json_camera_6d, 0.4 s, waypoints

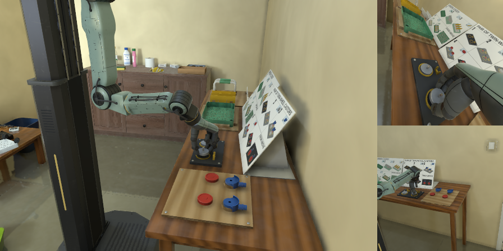R 61 98 1129, -1 93 38, 83 -20 52, 42, tips 19 25 149, 31 85 150, 8 86 150, -14 51 68. Base. Camera 1363, 1 -93 -38
{"arm": {"position": [0.061, 0.098, 1.129], "rotation": [-0.556, -0.322, 0.766, 0.831, -0.200, 0.519], "gripper": 0.042, "thumb": [0.019, 0.025, 0.149], "index": [0.031, 0.085, 0.150], "middle": [0.008, 0.086, 0.150], "ring": [-0.014, 0.051, 0.068]}, "base": [0.000, 0.000, 0.000]}

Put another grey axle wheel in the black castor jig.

{"arm": {"position": [0.061, 0.107, 1.132], "rotation": [-0.557, -0.321, 0.766, 0.831, -0.200, 0.520], "gripper": 0.028, "thumb": [0.019, 0.033, 0.148], "index": [0.030, 0.082, 0.149], "middle": [0.008, 0.082, 0.149], "ring": [-0.014, 0.051, 0.068]}, "base": [0.000, 0.000, 0.000]}
